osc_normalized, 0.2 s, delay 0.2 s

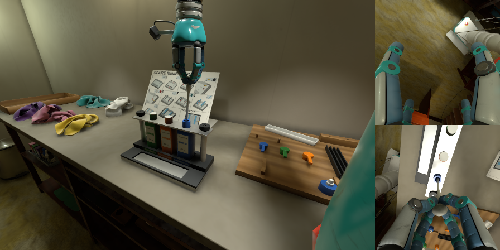R 419 -355 1070, 0 0 -100, -26 -97 0, 9, tips 0 -8 124, 12 0 122, 0 14 124, -9 0 124. L 346 301 1221, 0 0 -100, 0 -100 0, 126, tips 0 73 123, 73 0 123, 0 -73 123, -73 0 123. Base. Head -46 23. Camera 141 -66 1112, 64 -66 -39, -72 -70 0

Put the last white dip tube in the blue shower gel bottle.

[0.008, 0.013, -0.149, 0.000, 0.000, 0.000, 1.00, 0.000, 0.000, 0.000, 0.000, 0.000, 0.000, 0.000, 0.000, 0.000, 0.001, 0.006, -0.005, 0.000, 0.000, 0.000, 0.000, 0.000, 0.000, -1.00, 0.000, 0.000, 0.000, 0.000, 0.000, 0.000, 0.000, 0.000, 0.000, 0.000, 0.000, 0.000, 0.000, 0.000, 0.000, 0.000, 0.000]
